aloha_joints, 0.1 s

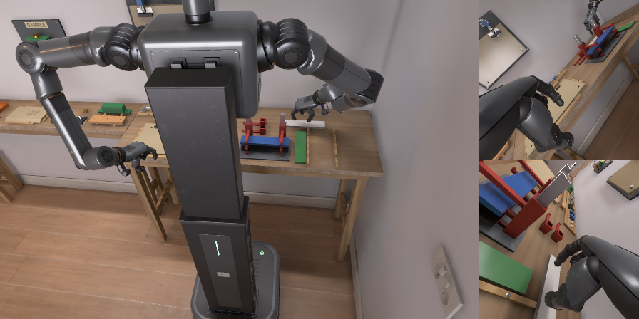R joints 13 57 -49 68 -51 37 61, 491 -296 877, 25 2 -97, 25 96 8, 30, tips 17 14 123, 26 78 125, 6 44 75, -13 40 66. L joints 14 89 -123 110 -99 -69 149, 102 303 943, 30 -7 -95, -86 41 -30, 32, tips 17 -13 123, 26 -79 125, 6 -44 75, -13 -40 67. Torso joints 871. Base. Camera -735 -212 1772, 72 13 -68, 11 -99 -7
[0.240, 1.561, -2.145, 1.914, -1.723, -1.212, 2.604, 0.33, 0.017, -0.013, 0.123, 0.026, -0.079, 0.125, 0.006, -0.044, 0.075, -0.013, -0.040, 0.067, 0.225, 0.987, -0.854, 1.184, -0.891, 0.643, 1.060, 0.32, 0.017, 0.014, 0.123, 0.026, 0.078, 0.125, 0.006, 0.044, 0.075, -0.013, 0.040, 0.066, 0.871, 0.000, 0.000, 0.000]

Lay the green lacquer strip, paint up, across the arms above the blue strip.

[0.240, 1.560, -2.145, 1.913, -1.723, -1.213, 2.604, 0.33, 0.017, -0.013, 0.124, 0.027, -0.080, 0.125, 0.006, -0.044, 0.075, -0.013, -0.040, 0.066, 0.227, 0.956, -0.855, 1.142, -0.885, 0.646, 1.029, 0.32, 0.017, 0.013, 0.123, 0.026, 0.078, 0.125, 0.006, 0.043, 0.074, -0.013, 0.040, 0.066, 0.871, 0.000, 0.000, 0.000]
